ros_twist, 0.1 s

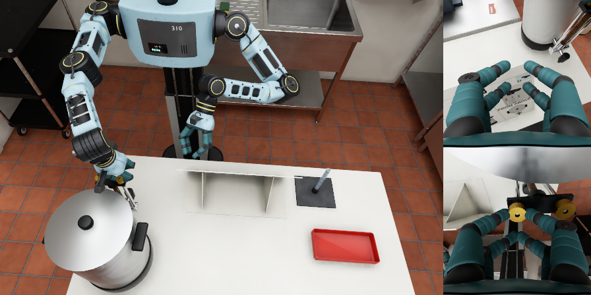R 580 -89 1201, -21 1 -98, -7 -100 0, 17, tips 18 -16 130, 19 17 130, -19 5 126, -19 -4 126. L 485 119 1200, 67 -24 -71, -34 -94 0, 17, tips 19 17 131, 19 -17 131, -19 -17 131, -19 17 131. Base. Camera 1004 222 1984, -57 -1 -82, -6 100 3

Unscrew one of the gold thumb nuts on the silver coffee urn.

right_twist: {linear: {x: 0.009, y: -0.036, z: -0.001}, angular: {x: 0.01, y: -0.07, z: 2.21}}
right_gripper: {position: 0.002}
right_thumb: {thumb_x: 0.000, thumb_y: -0.026, thumb_z: 0.040}
right_index: {index_x: 0.000, index_y: 0.027, index_z: 0.058}
right_middle: {middle_x: 0.000, middle_y: 0.038, middle_z: 0.060}
right_ring: {ring_x: 0.000, ring_y: -0.039, ring_z: 0.052}
left_twist: {linear: {x: 0.000, y: 0.000, z: 0.000}, angular: {x: 0.00, y: 0.00, z: 0.00}}
left_gripper: {position: 0.018}
left_thumb: {thumb_x: 0.000, thumb_y: 0.000, thumb_z: 0.000}
left_index: {index_x: 0.000, index_y: 0.000, index_z: 0.000}
left_middle: {middle_x: 0.000, middle_y: 0.000, middle_z: 0.000}
left_ring: {ring_x: 0.000, ring_y: 0.000, ring_z: 0.000}
cmd_vel: {linear: {x: 0.000, y: 0.000}, angular: {z: 0.00}}
